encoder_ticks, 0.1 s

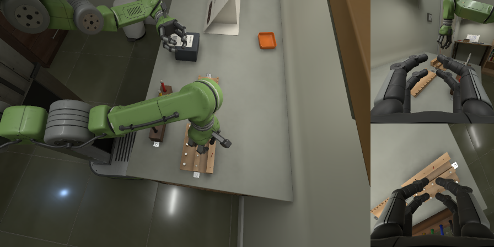R joints -10 8 54 43 130 125 -87, 591 -134 142, 10 -9 -99, -62 -78 1, 12, tips 19 -14 147, 18 14 147, -18 14 146, -18 -14 146. L joints 45 -16 58 33 135 -132 34, 477 251 190, 50 -87 0, -87 -50 0, 18, tips 18 17 147, 18 -17 147, -18 -17 147, -18 17 146. Torso joints 774. Base. Camera 561 -295 716, -7 37 -93, 100 6 -5
1935,2137,2664,2542,3530,3471,1060,12,19,-14,147,18,14,147,-18,14,146,-18,-14,146,2560,1871,2714,2423,3583,541,2438,18,18,17,147,18,-17,147,-18,-17,147,-18,17,146,774,0,0,2048

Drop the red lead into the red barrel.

1961,2177,2584,2532,3582,3383,1092,12,19,-14,147,18,14,147,-18,14,146,-18,-14,146,2560,1872,2714,2423,3584,539,2438,17,18,17,147,18,-16,147,-18,-17,147,-18,17,146,774,0,0,2048
